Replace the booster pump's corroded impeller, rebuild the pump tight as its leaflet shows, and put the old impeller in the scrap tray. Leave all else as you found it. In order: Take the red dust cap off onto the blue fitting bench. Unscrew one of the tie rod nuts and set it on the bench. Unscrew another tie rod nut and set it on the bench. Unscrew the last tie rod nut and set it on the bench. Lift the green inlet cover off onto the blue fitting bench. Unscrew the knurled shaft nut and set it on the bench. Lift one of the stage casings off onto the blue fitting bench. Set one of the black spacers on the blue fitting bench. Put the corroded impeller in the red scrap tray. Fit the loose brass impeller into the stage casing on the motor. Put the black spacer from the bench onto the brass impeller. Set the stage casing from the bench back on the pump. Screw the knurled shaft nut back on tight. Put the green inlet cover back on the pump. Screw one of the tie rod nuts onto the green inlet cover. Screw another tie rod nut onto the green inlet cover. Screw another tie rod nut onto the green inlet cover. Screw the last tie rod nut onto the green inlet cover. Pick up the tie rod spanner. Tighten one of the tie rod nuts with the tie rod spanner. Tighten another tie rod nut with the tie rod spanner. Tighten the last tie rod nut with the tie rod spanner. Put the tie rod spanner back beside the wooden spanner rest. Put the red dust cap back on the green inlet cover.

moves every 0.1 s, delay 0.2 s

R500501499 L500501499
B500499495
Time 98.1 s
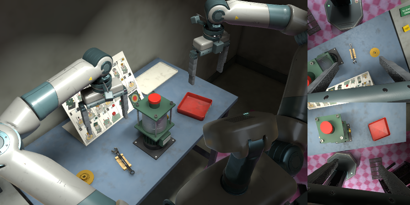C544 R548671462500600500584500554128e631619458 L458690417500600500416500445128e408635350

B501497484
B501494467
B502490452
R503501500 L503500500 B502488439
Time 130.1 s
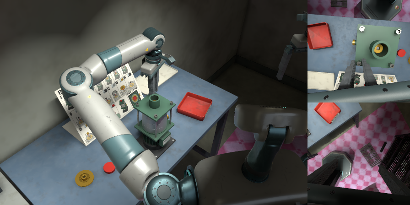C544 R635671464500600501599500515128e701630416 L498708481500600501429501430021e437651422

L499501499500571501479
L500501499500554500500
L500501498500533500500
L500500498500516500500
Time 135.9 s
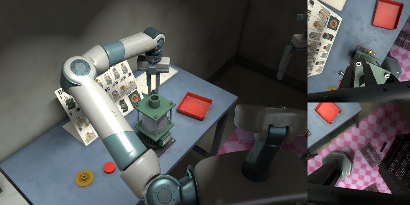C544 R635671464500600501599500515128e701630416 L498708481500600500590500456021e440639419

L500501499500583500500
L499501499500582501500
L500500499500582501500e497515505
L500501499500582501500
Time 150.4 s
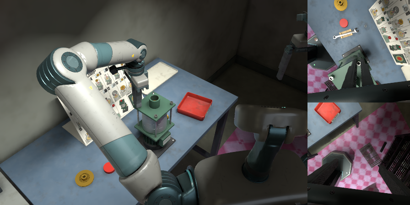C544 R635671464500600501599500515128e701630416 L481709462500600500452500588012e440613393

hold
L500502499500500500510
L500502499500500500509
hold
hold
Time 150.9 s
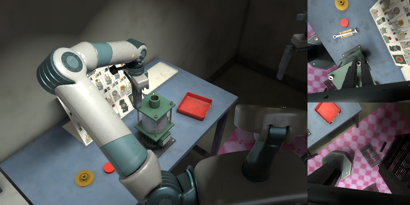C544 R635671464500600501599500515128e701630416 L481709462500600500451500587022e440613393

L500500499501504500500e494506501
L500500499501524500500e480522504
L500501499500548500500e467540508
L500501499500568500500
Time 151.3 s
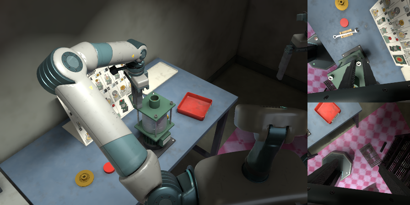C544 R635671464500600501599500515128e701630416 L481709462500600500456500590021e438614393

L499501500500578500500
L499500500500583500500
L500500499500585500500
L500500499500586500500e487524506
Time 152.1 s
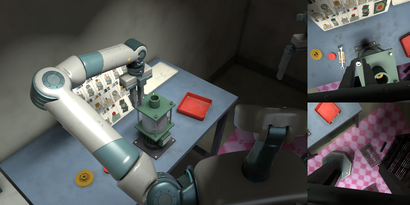C544 R635671464500600501599500515128e701630416 L481709462500600500587500549021e425634398

L500501499500584501500e494516506
L500501499500583500500
L500501499500583500500
L500500499500583500500e495516505
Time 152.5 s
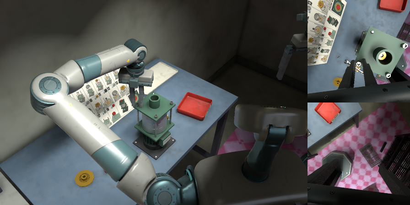C544 R635671464500600501599500515128e701630416 L481709462500600500593500463021e423640400

L500501499500582501500
L500500499500581501500
L500501499500579501500e498509503
L500501498500578500500e499506502
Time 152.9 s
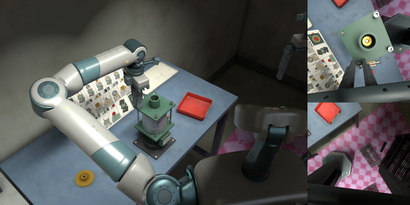C544 R635671464500600501599500515128e701630416 L481709462500600501533501406021e421645401

L500501499500579500500
L500500499500580500500
L500500499500581501500e498512505
L500501499500580501500
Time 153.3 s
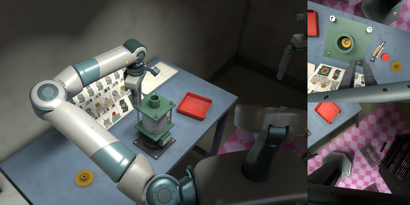C544 R635671464500600501599500515128e701630416 L481709462500600501454501411021e421648402

L500501499500574501500
L500501499500564501479e499509504
L500501499500544501500
hold
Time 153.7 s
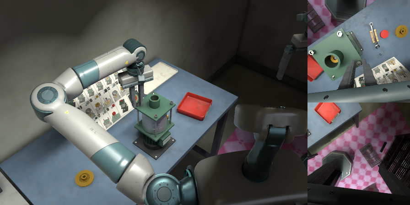C544 R635671464500600501599500515128e701630416 L481709462500600501404500473021e420652403

hold
L500500499500498500500
L500500499500475500500
L500500499500451500500e502490497
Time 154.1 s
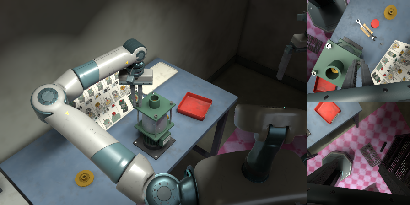C544 R635671464500600501599500515128e701630416 L481709462500600500400500501012e420652404

L500500499500432499500
L500500499500423499500
L501500499500420499500e503485495
L501500499500418499500
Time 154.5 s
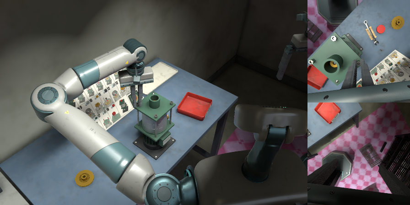C544 R635671464500600501599500515128e701630416 L481709462500600500410500456012e421649403

L501500499500418499500
L501500499501418499500e504485495
L501500499501418499500
L501500499501418499500e505483494
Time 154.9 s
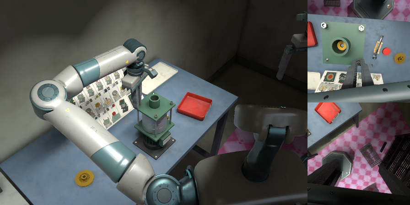C544 R635671464500600501599500515128e701630416 L481709462500600500484500401012e421645401

L501500499501417499500
L501500500500417499500
L501500500500417499500e507482495
L501500500500416499500
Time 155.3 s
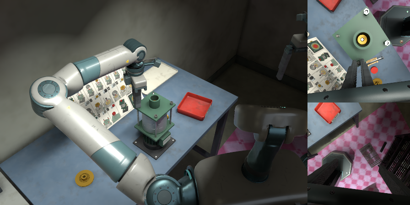C544 R635671464500600501599500515128e701630416 L481709461500600500555500417012e423640400

L501500500501415500500
L501500500501414500500e509478494
L501500500501414500500
L500500500501413500500e512476494
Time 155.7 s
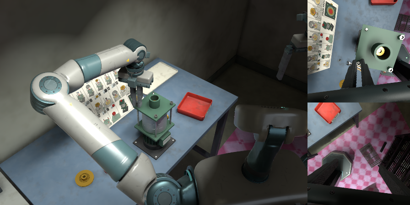C544 R635671464500600501599500515128e701630416 L481709461500600500600500500012e425635398

L500500500501413500500
L500500500500413500500e515474493
L500500500500414500500
L500500500500414500500
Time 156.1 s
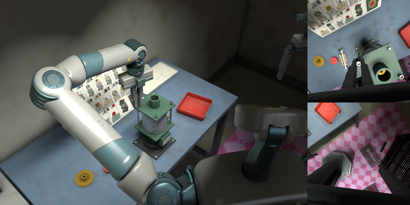C544 R635671464500600501599500515128e701630416 L481709461500600500562500578012e428628396

L500500500500418500500e512482496
L500500500500426500500e502497499
L500500500501443500500e497504501
L500500499501464500500
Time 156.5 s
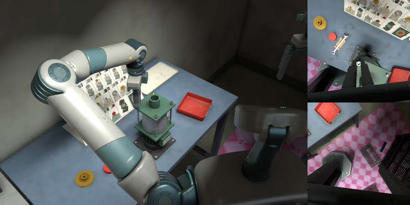C544 R635671464500600501599500515128e701630416 L481709462500600500491500600012e432622395

hold
hold
hold
hold
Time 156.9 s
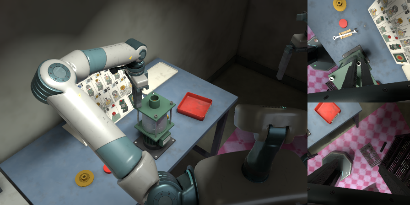C544 R635671464500600501599500515128e701630416 L481709462500600500453500588012e431623395

hold
L500500499500500500510
L500500499500500500509
hold
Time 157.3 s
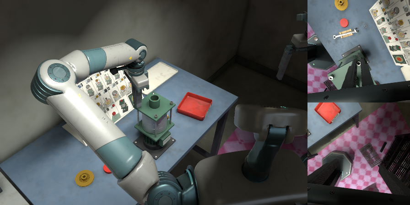C544 R635671464500600501599500515128e701630416 L481709462500600500452500588022e431624395

hold
L500501499500513500500
L500501499500537500500
L500501499500560500500
L499501499500576500500e487522506
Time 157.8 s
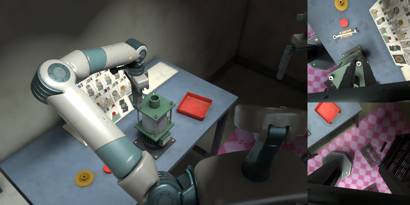C544 R635671464500600501599500515128e701630416 L481709462500600500456500590021e431625396

L499501499500583500500
L499501499500585500500
L500501499500586500500e490522506
L500501499500586500500
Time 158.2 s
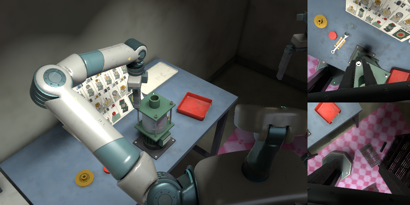C544 R635671464500600501599500515128e701630416 L481709462500600500540500592021e427631397

L500501499501586500500
L500501499501585500500e493518505
L500500499501584500500
L500500499500583501500
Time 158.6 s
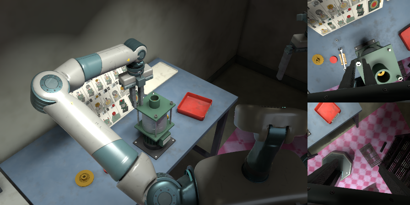C544 R635671464500600501599500515128e701630416 L481709462500600500596500526021e424638399

L500501499500582501500e496516507
L500501499500582501500
L500501499500582500500e496514505
L500501499500582500500
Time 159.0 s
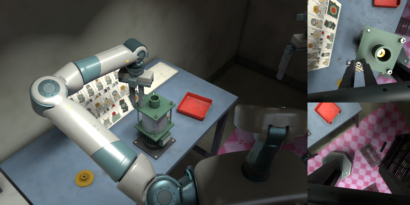C544 R635671464500600501599500515128e701630416 L481709462500600500588500453021e422643401

L500500499500582500500
L500501499500582501500e497514505
L500500499500583501500
L500501499500583501500
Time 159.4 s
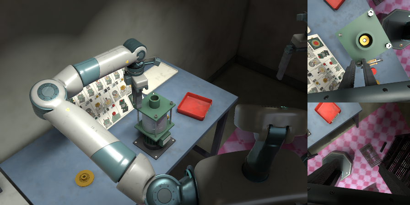C544 R635671464500600501599500515128e701630416 L481709462500600500513500401021e421648402

L500501499500583500500e498513505
L500501499500582500500
L500501499500582500500
L500500499500576501500e499510504
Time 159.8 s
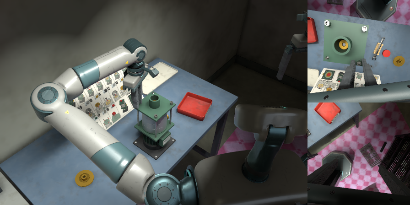C544 R635671464500600501599500515128e701630416 L481709462500600500433500426021e420652403

L500501498500568501479
L500500499500549501500
L500500499500530500500
hold
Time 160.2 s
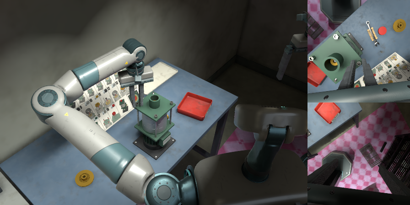C544 R635671464500600501599500515128e701630416 L481709462500600500401500490013e420655405

L500500499500504500500
L500500499500482500500
L500500499500458500500e501492498
L500500499500437500500
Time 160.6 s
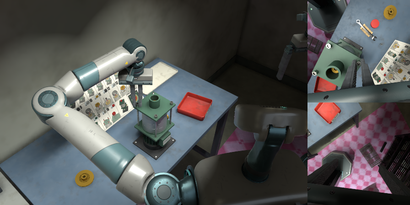C544 R635671464500600501599500515128e701630416 L481709462500600500400500499013e420656405

L500500499500425500500e502485495
L500500499500420500500
L501500499500418500500
L501500499500418499500e503485495
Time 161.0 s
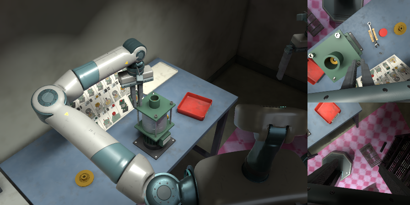C544 R635671464500600501599500515128e701630416 L481709462500600500424500435013e420652404

L501500499501418499500
L501500499501418499500
L501500499501418500500e503485495
L501500499500418500500
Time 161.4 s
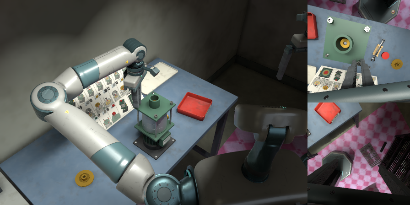C544 R635671464500600501599500515128e701630416 L481709462500600500488500401013e421648402

L500500499500418500500e505483495
L500500499500417499500
L500500499500417499500
L500500499500417500500e505483495
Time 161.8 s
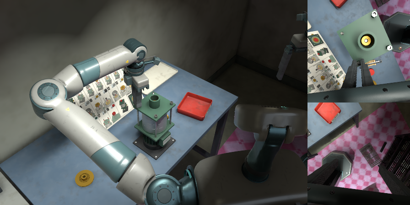C544 R635671464500600501599500515128e701630416 L481709462500600500567500426012e422643401

L500500499500418500500
L500500499500418500500e507481495
L500500499500417500500
L500500499500415500500e509479494
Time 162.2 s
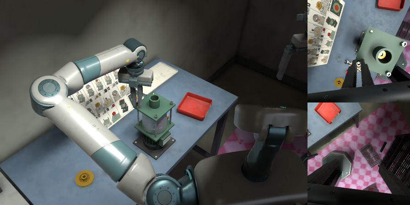C544 R635671464500600501599500515128e701630416 L481709462500600500599500513012e423639399

L501500499500414500500
L501500499501414500500
L501500499501414500500e512477494
L501500499501415500500
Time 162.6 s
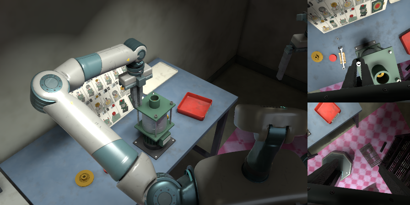C544 R635671464500600501599500515128e701630416 L481709462500600500553500585012e426633398

L501500499500422499500e513476494
L501500499500433499500
L501500500500453499500
hold
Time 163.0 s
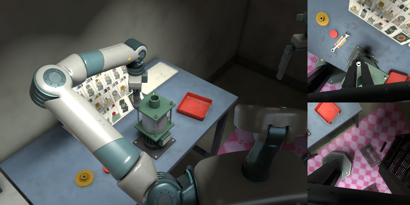C544 R635671464500600501599500515128e701630416 L481708462500600500481500598012e430626396

hold
hold
hold
hold
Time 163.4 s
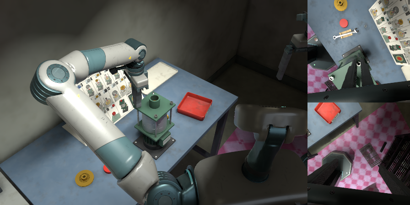C544 R635671464500600501599500515128e701630416 L481708462500600500452500587012e431624395

L501500500501500500510
L501500500501500500509
L500501499
L500501498500501500500
